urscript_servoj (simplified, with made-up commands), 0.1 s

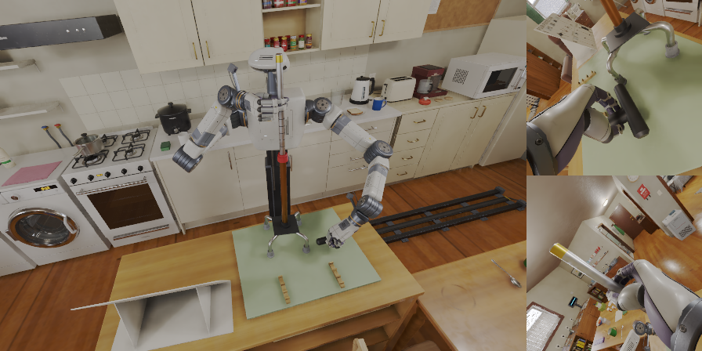R joints 78 29 -35 122 54 -62 125, 481 25 667, 7 100 0, 100 -7 0, 0, tips 18 44 123, 22 55 121, 5 54 119, -9 37 76, -22 39 59. L joints 51 47 -62 79 96 -60 -59, 565 226 70, 0 0 -100, -24 97 0, 23, tips 16 -27 124, 23 -65 125, 6 -65 125, -10 -41 58, -21 -41 52. Torso joints 822. Base. Camera 1212 -19 927, -80 -5 -59, -1 100 -8
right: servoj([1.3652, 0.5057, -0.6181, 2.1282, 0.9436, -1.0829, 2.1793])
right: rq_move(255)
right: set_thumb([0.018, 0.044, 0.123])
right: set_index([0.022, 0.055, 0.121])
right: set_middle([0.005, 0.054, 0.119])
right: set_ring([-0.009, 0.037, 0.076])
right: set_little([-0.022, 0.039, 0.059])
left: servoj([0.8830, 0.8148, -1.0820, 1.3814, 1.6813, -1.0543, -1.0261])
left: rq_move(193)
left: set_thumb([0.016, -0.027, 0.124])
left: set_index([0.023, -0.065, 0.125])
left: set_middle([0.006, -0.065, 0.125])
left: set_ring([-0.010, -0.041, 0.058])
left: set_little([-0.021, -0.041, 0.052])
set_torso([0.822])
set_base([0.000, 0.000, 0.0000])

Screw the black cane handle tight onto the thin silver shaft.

right: servoj([1.3455, 0.5057, -0.6191, 2.1350, 0.9304, -1.0740, 2.1882])
right: set_thumb([0.019, 0.049, 0.121])
right: set_index([0.021, 0.046, 0.117])
right: set_middle([0.005, 0.046, 0.114])
right: set_ring([-0.011, 0.040, 0.083])
right: set_little([-0.021, 0.040, 0.059])
left: servoj([0.9279, 0.8560, -1.0482, 1.4582, 1.6985, -1.1016, -0.9056])
left: rq_move(233)
left: set_thumb([0.018, -0.054, 0.114])
left: set_index([0.022, -0.051, 0.121])
left: set_middle([0.006, -0.052, 0.120])
left: set_ring([-0.011, -0.042, 0.057])
